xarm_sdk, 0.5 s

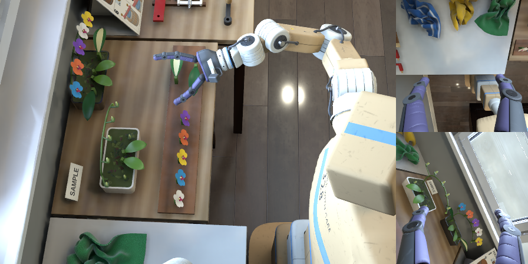R 492 -386 299, 94 26 -21, 31 -45 84, 126, tips 0 -74 146, 0 74 147. L 453 279 389, 0 0 -100, 0 -100 0, 126, tips 0 75 146, 0 -74 147. Base. Camera 322 420 1664, 6 -43 -90, -100 -3 -5
right.set_servo_cartesian([491.6, -385.9, 299.2, 104.1, -30.4, 98.1])
right.set_gripper_position(850)
right.move_thumb(0.0, -74.4, 146.1)
right.move_index(0.0, 73.7, 146.7)
left.set_servo_cartesian([452.6, 279.2, 388.9, -180.0, -0.2, 0.0])
left.set_gripper_position(850)
left.move_thumb(0.0, 74.5, 146.0)
left.move_index(0.0, -74.1, 146.5)
base.move(0.0, 0.0, 0.0)

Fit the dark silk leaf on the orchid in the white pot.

right.set_servo_cartesian([482.8, -433.1, 227.8, 139.8, -66.9, 45.8])
right.move_index(0.0, 73.6, 146.8)
left.set_servo_cartesian([452.6, 279.0, 388.5, -179.9, -0.2, 0.0])
base.move(0.1, -0.2, 0.0)
